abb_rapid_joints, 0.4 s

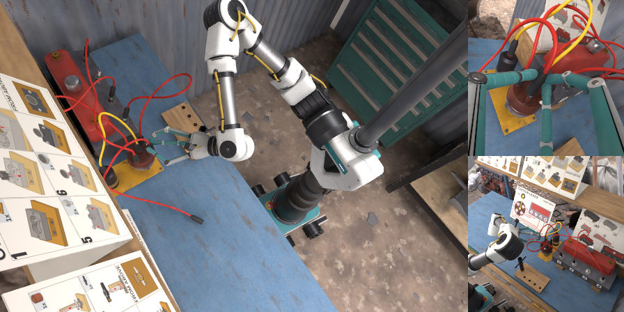R joints 145 41 -130 132 -125 99 30, 567 -316 230, 72 -58 -38, -62 -78 1, 7, tips 0 -21 197, 3 3 197, -4 3 199. Torso joints 276. Camera 664 140 1218, -29 -28 -91, -87 47 13
MoveAbsJ [144.5,41.5,-129.7,132.4,-125.5,98.9,29.9], vmax, fine, tool0;
g_MoveTo 6.9;
Set_thumb [0.0,-20.8,197.2];
Set_index [2.6,2.6,196.9];
Set_middle [-4.1,3.2,198.9];
Set_torso [275.7];

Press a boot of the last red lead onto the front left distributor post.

MoveAbsJ [143.4,42.3,-131.3,132.8,-129.0,98.9,31.1], vmax, fine, tool0;
g_MoveTo 22.0;
Set_thumb [0.0,-1.8,191.2];
Set_index [-20.4,-12.4,184.9];
Set_middle [22.9,-12.8,184.0];
